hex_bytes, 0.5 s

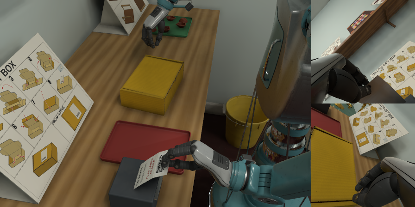R -6 561 1043, 0 100 0, -82 0 -57, 5, tips 16 34 125, 21 54 126, 4 54 126. L 31 543 451, -86 47 20, 46 88 -10, 0, tips 15 -43 123, 20 -52 125, 3 -52 124. Base. Camera 700, 0 64 77, 100 0 0

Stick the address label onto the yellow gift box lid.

800800800800800800FFF8048637E68017CB7E98007E27F4BB063C81684B840820FFC800800800800800800800800800800800800
